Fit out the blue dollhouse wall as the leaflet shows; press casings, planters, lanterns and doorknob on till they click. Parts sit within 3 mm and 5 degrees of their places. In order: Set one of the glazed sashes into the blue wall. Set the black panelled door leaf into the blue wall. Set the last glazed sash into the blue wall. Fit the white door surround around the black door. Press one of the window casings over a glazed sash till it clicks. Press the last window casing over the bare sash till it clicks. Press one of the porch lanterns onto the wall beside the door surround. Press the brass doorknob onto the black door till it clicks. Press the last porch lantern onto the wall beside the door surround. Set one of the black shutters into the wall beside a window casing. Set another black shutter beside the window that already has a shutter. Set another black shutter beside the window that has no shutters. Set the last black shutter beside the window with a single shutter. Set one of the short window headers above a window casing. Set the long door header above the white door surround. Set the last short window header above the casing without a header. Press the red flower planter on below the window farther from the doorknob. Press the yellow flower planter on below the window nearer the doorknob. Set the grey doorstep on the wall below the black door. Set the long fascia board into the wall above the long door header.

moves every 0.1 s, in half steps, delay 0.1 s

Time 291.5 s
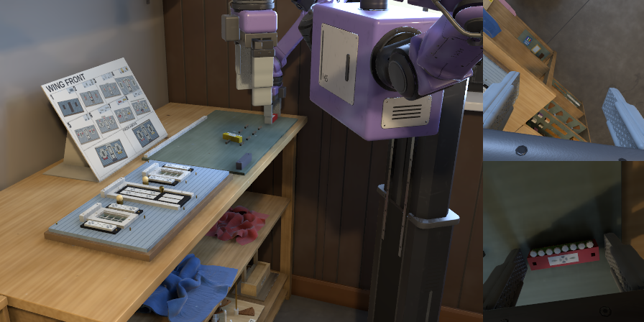C522 R528648720500600500536500593088e570534676 L505555455500600500524500403094e582515424

R500500500500500500460
R500500500500500500460
R500500500500500500460
R500500500500500500490
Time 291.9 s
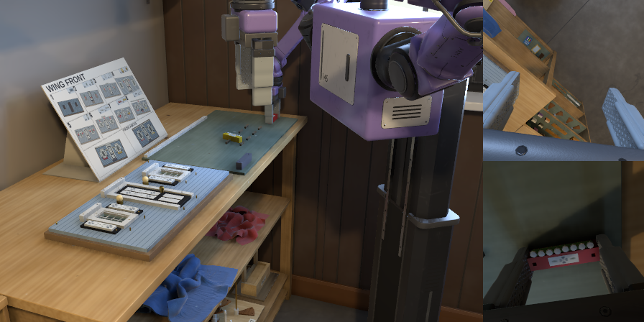C522 R528648720500600500536500593071e570534676 L505555455500600500524500403094e582515424

R500496500500500500490
R500478500500500500490
R501456496
R491436476
R482432449
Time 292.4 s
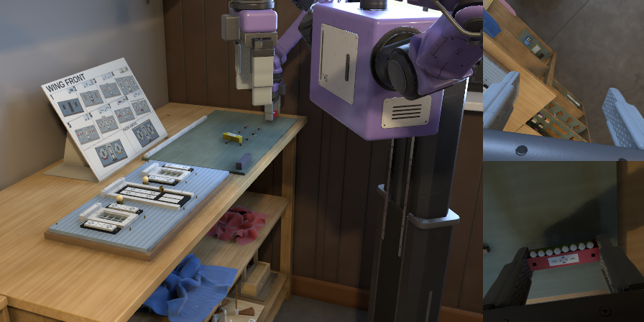C522 R528642719500600500536500593071e572530675 L505555455500600500524500403094e582515424

R466446417
R456468395e500452481
R451486382e489462487
R450496378e480470492
